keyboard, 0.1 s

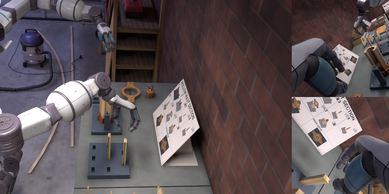R -8 1019 1158, 9 92 -38, 97 0 24, 27, tips 22 34 153, 30 82 155, 5 82 154. L -148 970 1811, 27 87 -42, -47 50 73, 26, tips 21 -35 153, 30 -81 154, 5 -81 155. Base. Camera 1273, 5 59 81, 100 -8 0

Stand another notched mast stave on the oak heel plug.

R> d1 f15 s2 e2 x1
